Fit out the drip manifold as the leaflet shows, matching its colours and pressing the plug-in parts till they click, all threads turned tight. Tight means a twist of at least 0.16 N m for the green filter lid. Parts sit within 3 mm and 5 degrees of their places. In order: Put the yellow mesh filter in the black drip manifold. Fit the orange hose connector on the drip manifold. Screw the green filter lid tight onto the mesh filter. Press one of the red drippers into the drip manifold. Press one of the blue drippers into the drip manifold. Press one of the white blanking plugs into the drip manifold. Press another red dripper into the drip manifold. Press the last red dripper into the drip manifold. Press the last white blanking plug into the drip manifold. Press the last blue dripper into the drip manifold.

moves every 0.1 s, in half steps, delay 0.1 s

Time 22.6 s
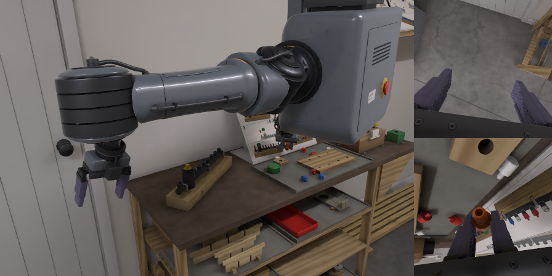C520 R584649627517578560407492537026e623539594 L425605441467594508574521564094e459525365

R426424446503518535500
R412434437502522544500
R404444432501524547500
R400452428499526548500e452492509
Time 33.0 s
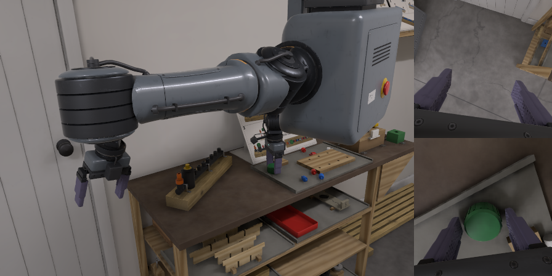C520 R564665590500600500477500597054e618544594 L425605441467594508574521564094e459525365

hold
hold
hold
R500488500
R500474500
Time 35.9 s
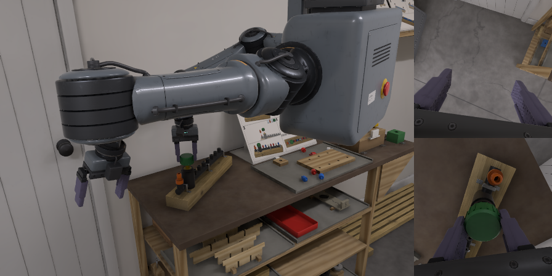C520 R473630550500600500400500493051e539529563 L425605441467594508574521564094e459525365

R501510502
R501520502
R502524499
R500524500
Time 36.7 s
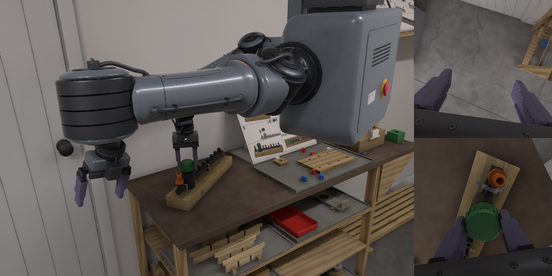C520 R473636550500600500400500493051e538533562 L425605441467594508574521564094e459525365

hold
R500504500500526500500
R500502500500556500500
R500502500500582500500
R500502500500602500500
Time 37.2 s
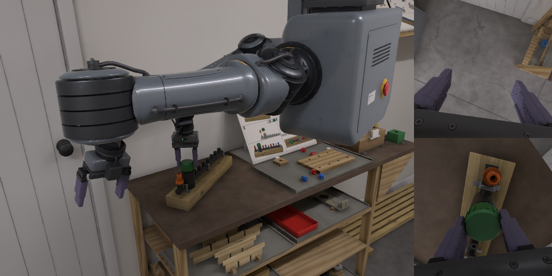C520 R473637550500600500402500521051e539536563 L425605441467594508574521564094e459525365

R500502500500612500500
R500502500500614500500e505522502
R500502500500614500500e500512500
R500502500500614500500e497504499
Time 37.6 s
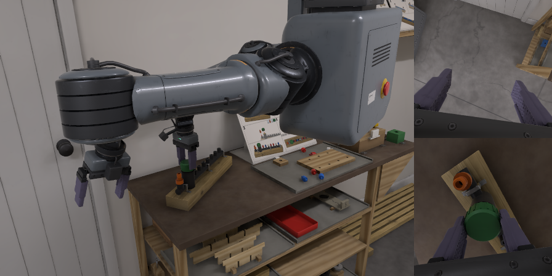C520 R473637550500600500450500586051e540540563 L425605441467594508574521564094e459525365

R500502500500614500500e500500500
R500502500500614500500e497500499
R500502500500612500500e497502499
R500502500500612500500e500504500
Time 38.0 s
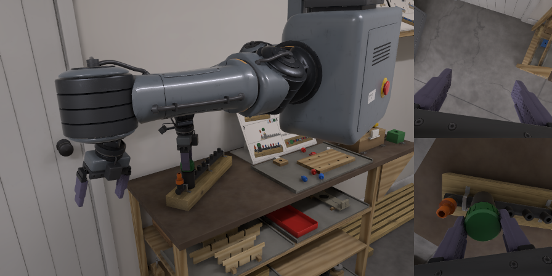C520 R473637550500600500533500594051e540540563 L425605441467594508574521564094e459525365

R500502500500612500500e500506500
R500502500500612500500e497502499
R500502500500614500500e502498499
R500502500500614500500e502498499
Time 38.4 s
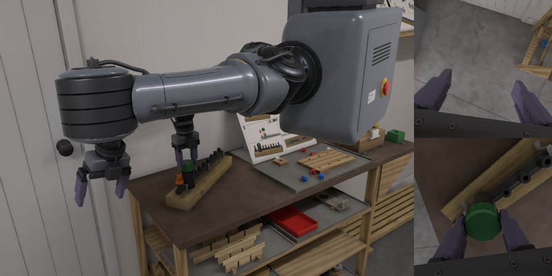C520 R473637550500600500596500527051e540540563 L425605441467594508574521564094e459525365

R500502500500612500500e497502499
R500502500500612500500e497500499
R500502500500612500500e502498499
R500502500500612500500e504502500
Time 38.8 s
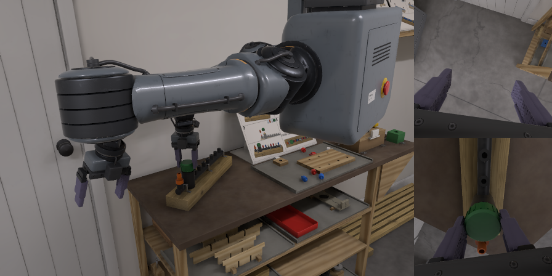C520 R473637550500600500584500445051e540540563 L425605441467594508574521564094e459525365

R500502500500614500500e500504500
R500502500500614500500e500504500
R500502500500612500500e504504500
R500502500500612500500e502498499
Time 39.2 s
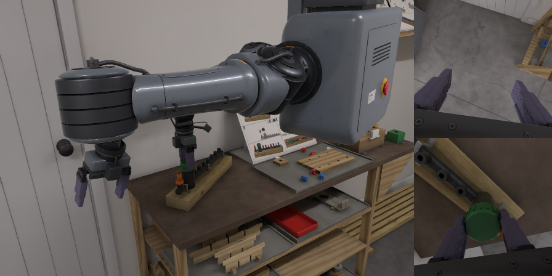C520 R473637550500600500524500403051e540541563 L425605441467594508574521564094e459525365

R500502500500612500500e500502500
R500502500500610500500e500504500
R500502500500594500500
R500502500500572500512
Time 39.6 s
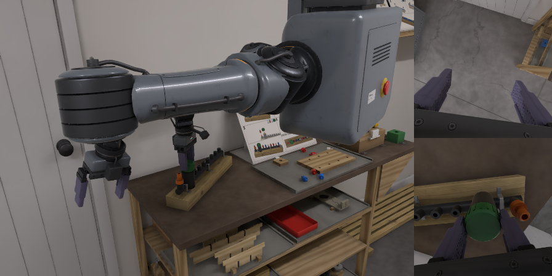C520 R473637550500600500445500417051e540542563 L425605441467594508574521564094e459525365

R500502500500540500500
R500502500500514500500
hold
R500500500500494500500
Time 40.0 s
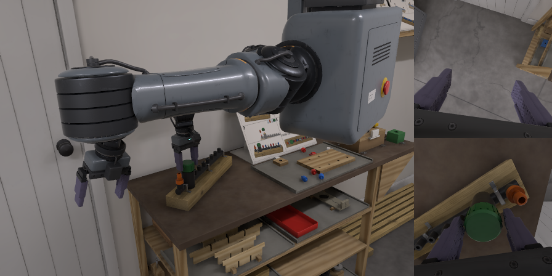C520 R473638550500600500425500434063e540544563 L425605441467594508574521564094e459525365

R500500500500474500500
R500500500500448500500e497482499
R500498500500420500500
R500498500500400500500
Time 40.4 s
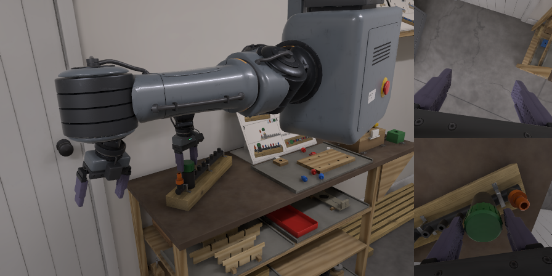C520 R473638550500600500447500415063e540540563 L425605441467594508574521564094e459524365

R500500500500392500500e494472496
R500500500498390501500
R500500500498390501500
R500500500500390500500e489466489
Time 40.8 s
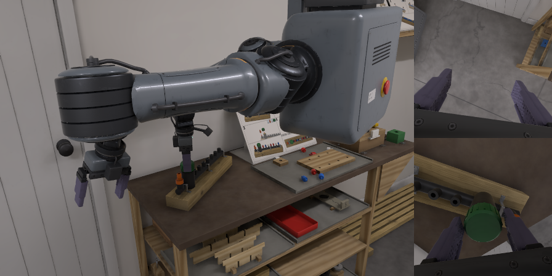C520 R473637550500600499535499406063e538535562 L425605441467594508574521564094e459524365

R499500498500390500500
R500500500500390500500
R500500500500390500500e493482492
R500500500501390502500e501496502
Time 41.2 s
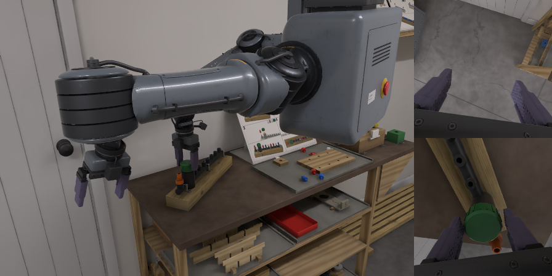C520 R473638550500600500589499455063e536529559 L425605441467594508574521564094e459525365

R500500500501390502500e501498504
R500500500500390500500e499502503
R500498500500390500500e501500502
R501500502500390500500e499496503
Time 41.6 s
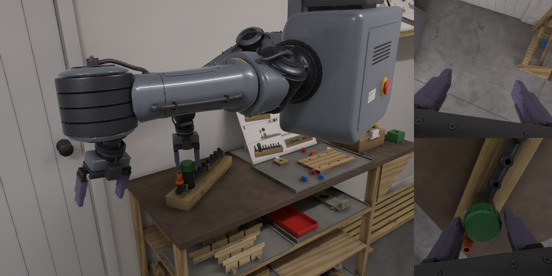C520 R473637550500600500593500536063e536529560 L425605441467594508574521564094e459525365

R501500502500390500500e500500500
R499500498500394500500e499502503
R500500500500410500500
R500500500500430500479e501504502
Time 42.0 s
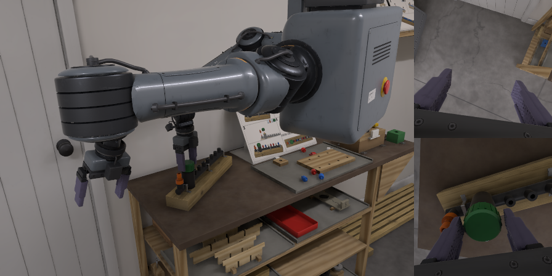C520 R474638550500600500532500595063e536528559 L425605441467594508574521564094e459525365

R498498501500460500500
hold
R500502500500498500500
hold
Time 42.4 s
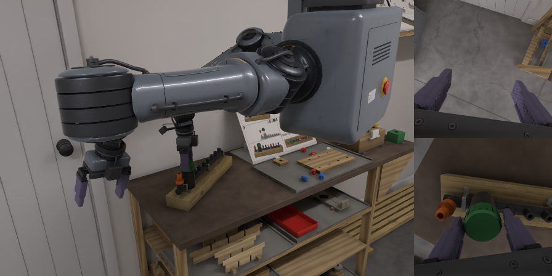C520 R473637550500600500515500599053e536529560 L425605441467594508574521564094e459524365

hold
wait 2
R500500500500526500500
R500502500500556500500
R500502500500582500500
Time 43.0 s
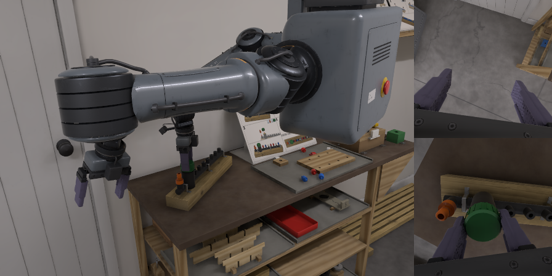C520 R473637550500600500534500594052e537531561 L425605441467594508574521564094e459525365

R500502500500600500500
R500502500500608500500
R500502500500610500500
R500502500500612500500
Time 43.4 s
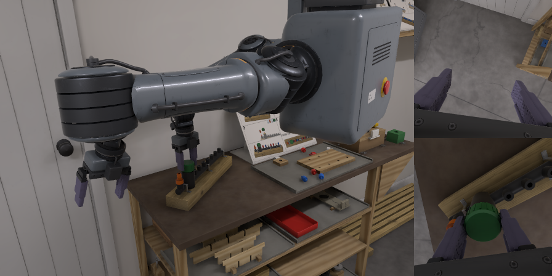C520 R473637550500600500591500542052e539537563 L425605441467594508574521564094e459524365

R500502500500612500500
R500502500500610500500e505512502
R500502500500610500500
R500502500500610500500e500502500
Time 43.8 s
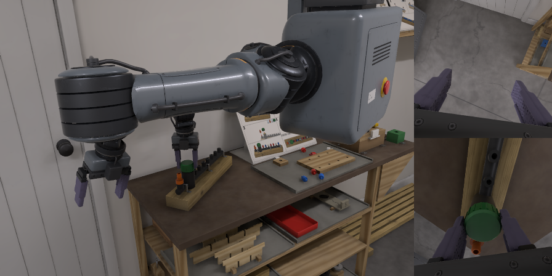C520 R473638550500600500596500471052e540542563 L425605441467594508574521564094e459525365

R500502500500612500500e497494499
R500502500500610500500e497500499
R500502500500610500500e500502500
R500502500500610500500e500500500
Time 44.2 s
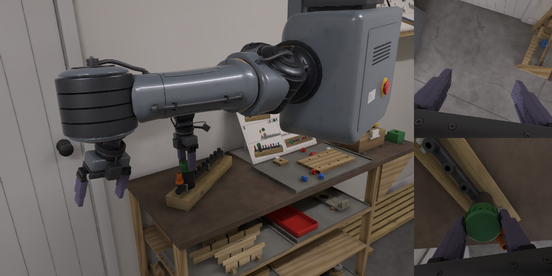C520 R473638550500600500542500409052e540541563 L425605441467594508574521564094e459525365

R500502500500610500500e497502499
R502502499500610500500e503502501
R502502499500606500500
R500500500499574498500
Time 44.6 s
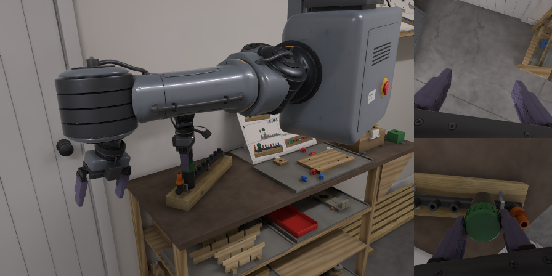C520 R473638550500600500452500412052e540542563 L425605441467594508574521564094e459525365

R500500500499540498500e501504497
R500500500500524500500
R500500500500522500500
R500500500500522500500
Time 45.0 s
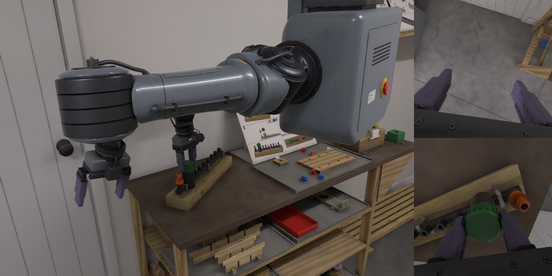C520 R473638550500600500432500427052e540544563 L425605441467594508574521564094e459525365

R500500500500520500510
R500500500500512500500
hold
hold
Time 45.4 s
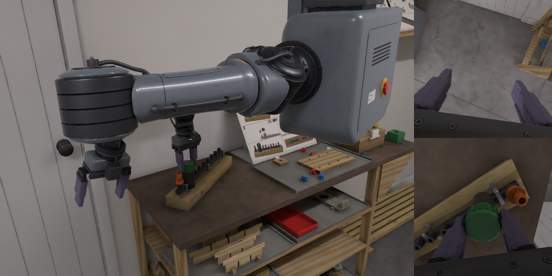C520 R473638550500600500425500434052e540544563 L425605441467594508574521564094e459525365

hold
hold
R500500500500496500500
R500500500500474500500
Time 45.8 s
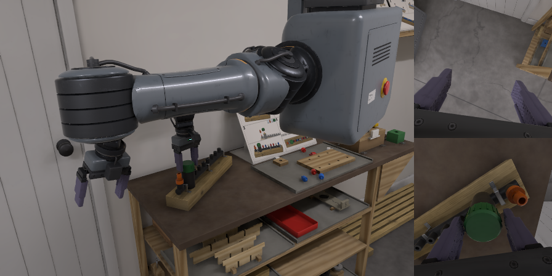C520 R473638550500600500426500433062e540544563 L425605441467594508574521564094e459525365

R500500500500448500500
R500500500500422500500e497478499
R499500498500402500500
R500500500500392500500
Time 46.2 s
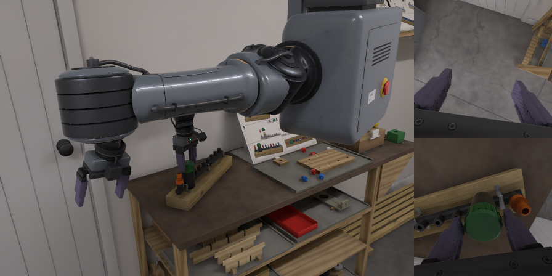C520 R473638550500600500473500404062e539540563 L425605441467594508574521564094e459524365

R500500500500392500500e494472496
R500500500500392500500
R500500500500392500500
R500500500500392500500e494468489
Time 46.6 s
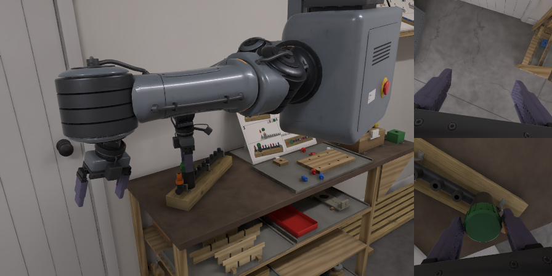C520 R473638550500600500552500415062e538535562 L425605441467594508574521564094e459525365

R500500500500392500500
R500500500500392500500
R500500500500392500500e493482494
R500498500500390500500e499496498
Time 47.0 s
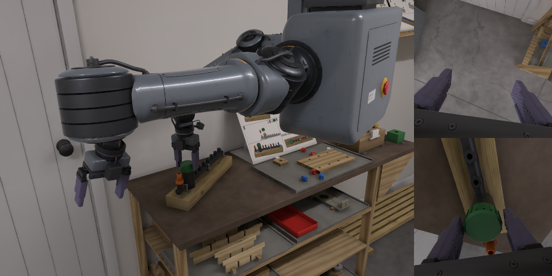C520 R473638550500600500598500481062e536529559 L425605441467594508574521564094e459525365

R500500500500392500500e500504504
R500500500498392501500e501498502
R502500499500392500500e499494498
R500500500500392500500e498500501
